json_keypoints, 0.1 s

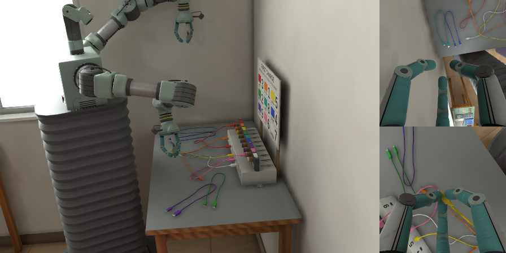R 343 -251 112, -2 -45 -89, 0 89 -45, 7, tips 0 -10 143, 11 6 144, -11 6 144. L 600 177 527, 0 0 -100, 0 -100 0, 30, tips 0 23 147, 20 -11 147, -20 -11 147. Camera -118 -1737 902, 32 86 -39, 93 -37 -7
{"right": {"points": [345.3, -197.1, 219.6, 342.9, -263.2, 118.6, 342.8, -238.7, 106.3], "thumb": [0.0, -9.9, 142.7], "index": [11.4, 5.7, 143.9], "middle": [-11.0, 5.8, 144.2]}, "left": {"points": [600.3, 176.8, 647.5, 600.1, 152.2, 527.4, 600.0, 201.8, 527.5], "thumb": [0.0, 22.8, 146.9], "index": [19.6, -11.3, 146.7], "middle": [-19.9, -11.5, 146.6]}}

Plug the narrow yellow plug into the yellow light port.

{"right": {"points": [381.6, -150.1, 238.6, 403.3, -217.3, 140.7, 395.2, -196.2, 127.9], "thumb": [0.0, -9.8, 142.5], "index": [-10.5, 3.2, 131.8], "middle": [11.0, 3.3, 132.0]}, "left": {"points": [600.0, 176.8, 647.6, 599.8, 151.8, 527.6, 599.8, 202.3, 527.7], "thumb": [0.0, 23.0, 146.5], "index": [20.2, -11.8, 146.7], "middle": [-20.1, -11.8, 146.7]}}
